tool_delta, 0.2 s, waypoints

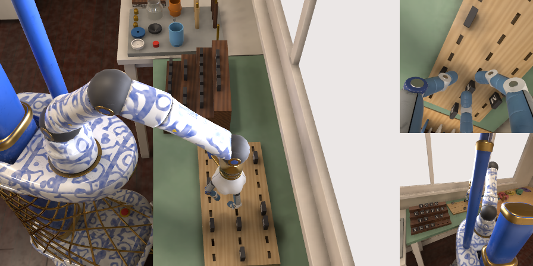R 85 1100 564, -2 100 1, 100 2 4, 30, tips 0 -23 147, 20 12 146, -20 12 147. Base. Camera 1218, 1 81 58, 100 -1 0

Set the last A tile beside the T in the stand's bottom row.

R444518500498499500499t500500501i500500500m500500500 B500500500
